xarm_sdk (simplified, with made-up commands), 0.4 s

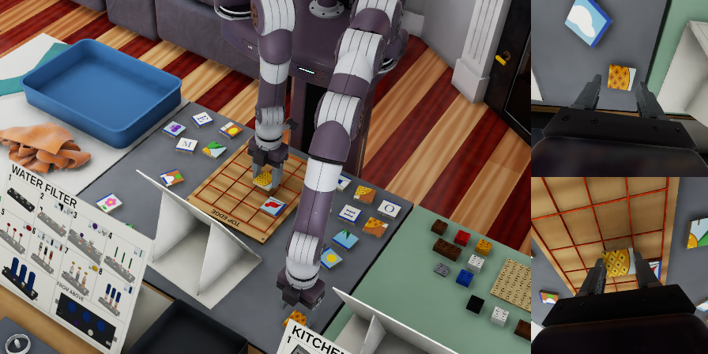R 240 27 56, 1 -1 -100, 0 100 -1, 50. L 552 318 51, -1 -1 -100, 10 100 -1, 62. Base. Camera 1396 747 1389, -61 -38 -70, -55 83 3
right.set_servo_cartesian([240.2, 26.7, 56.2, -179.4, 0.3, 180.0])
right.set_gripper_position(453)
left.set_servo_cartesian([552.3, 317.9, 50.8, -179.5, -0.4, 174.4])
left.set_gripper_position(561)
base.move(0.0, 0.0, 0.0)

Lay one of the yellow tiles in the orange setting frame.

right.set_servo_cartesian([239.2, 29.4, 55.5, -179.6, 0.1, 179.7])
right.set_gripper_position(417)
left.set_servo_cartesian([555.4, 319.4, 50.4, -179.9, -0.5, 175.4])
base.move(-0.1, 0.0, 0.0)
